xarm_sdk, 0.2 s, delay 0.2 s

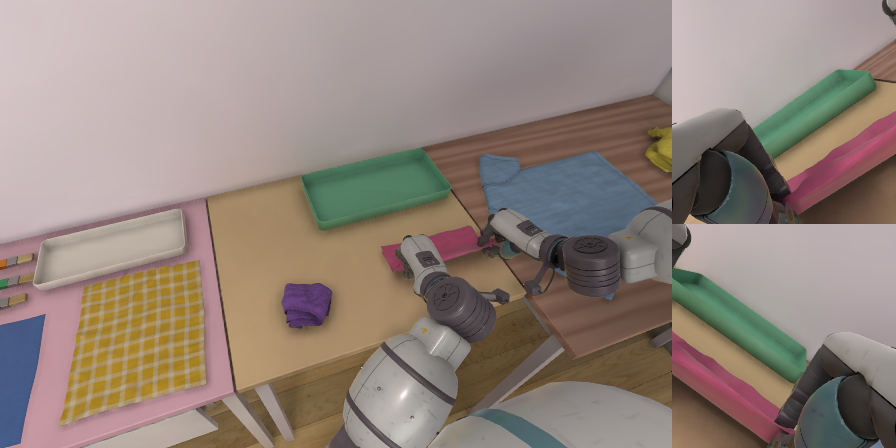R 538 -201 42, 37 1 -93, 92 7 37, 0, tips 21 43 154, 26 63 155, 9 56 78. L 539 1 40, 37 1 -93, -93 4 -37, 0, tips 21 -48 155, 25 -67 156, 9 -56 79. Base. Camera 156 299 751, 60 -20 -77, -33 -95 -1
right.set_servo_cartesian([537.8, -201.1, 41.9, 158.1, 0.9, 94.1])
right.set_gripper_position(0)
right.move_thumb(21.3, 43.2, 153.5)
right.move_index(25.6, 63.0, 154.7)
right.move_middle(9.3, 56.0, 78.4)
left.set_servo_cartesian([538.9, 0.9, 40.2, -158.5, 1.3, -91.8])
left.set_gripper_position(0)
left.move_thumb(20.8, -48.3, 154.7)
left.move_index(25.4, -67.4, 155.9)
left.move_middle(8.8, -55.7, 78.8)
base.move(0.0, 0.0, 0.0)

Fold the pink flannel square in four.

right.set_servo_cartesian([516.1, -200.6, 30.1, 155.6, 0.8, 94.0])
right.move_thumb(22.3, 55.1, 150.3)
right.move_index(27.6, 50.0, 150.4)
left.set_servo_cartesian([517.3, 0.5, 28.3, -155.5, 1.7, -91.7])
left.move_thumb(22.9, -64.9, 149.4)
left.move_index(27.2, -53.4, 151.4)
left.move_middle(8.8, -55.4, 79.0)
base.move(0.0, 0.1, 0.0)
